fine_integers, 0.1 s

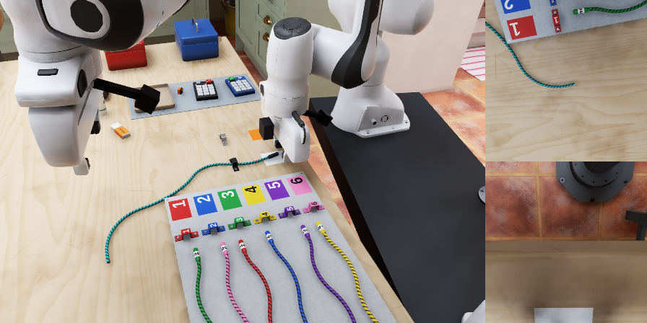R 326 -111 24, 0 0 -100, -18 98 0, 38. L 662 130 243, 0 0 -100, 0 100 0, 80. Camera 496 619 592, -8 -77 -63, -99 11 0
32590,-11097,2364,2821,-31278,-11,3763,66155,13017,24290,0,-31412,1,8000

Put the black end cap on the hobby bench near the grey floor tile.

32578,-11103,5440,2814,-31262,6,7763,66137,13004,24316,-2,-31416,1,8000
